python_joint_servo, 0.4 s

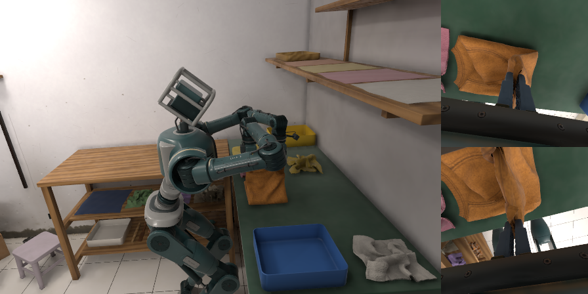R joints 103 19 -82 116 -72 99 -77, 315 -30 158, -1 -7 -100, -8 -99 7, 5. L joints 104 9 -89 83 104 -91 -110, 444 -41 155, -1 -7 -100, -8 -99 7, 7. Torso joints 265. Base. Camera 100 -1181 723, 6 93 -36, 99 -10 -7
right.servo_j([1.802, 0.338, -1.433, 2.024, -1.261, 1.732, -1.341])
right.gripper.move(0.005)
left.servo_j([1.807, 0.152, -1.549, 1.451, 1.822, -1.592, -1.911])
left.gripper.move(0.007)
torso.move(0.265)
base.move(0.000, 0.000, 0.000)

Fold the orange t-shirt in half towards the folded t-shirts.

right.servo_j([1.766, 0.217, -1.499, 1.947, -1.319, 1.706, -1.316])
right.gripper.move(0.000)
left.servo_j([1.767, 0.274, -1.588, 1.565, 1.799, -1.508, -1.930])
left.gripper.move(0.006)
torso.move(0.264)
